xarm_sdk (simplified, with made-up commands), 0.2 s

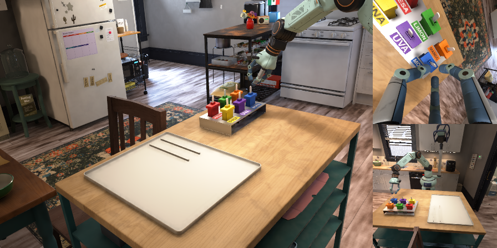R 678 -264 169, 50 1 -87, 44 -86 25, 21, tips 0 -19 147, 16 9 147, -16 10 147. Base. Camera -31 920 574, 63 -66 -40, -74 -67 -6
arm.set_servo_cartesian([677.6, -264.1, 168.8, 163.9, -25.7, 34.3])
arm.set_gripper_position(125)
arm.move_thumb(0.0, -18.5, 146.6)
arm.move_index(15.7, 9.0, 146.6)
arm.move_middle(-16.1, 9.5, 146.7)
base.move(0.0, 0.0, 0.0)

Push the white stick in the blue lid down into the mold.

arm.set_servo_cartesian([674.6, -264.1, 169.9, 163.5, -26.2, 34.8])
arm.set_gripper_position(132)
arm.move_thumb(0.0, -18.1, 146.5)
arm.move_index(16.7, 9.2, 146.5)
arm.move_middle(-16.9, 9.8, 146.7)
base.move(0.0, -0.1, 0.0)
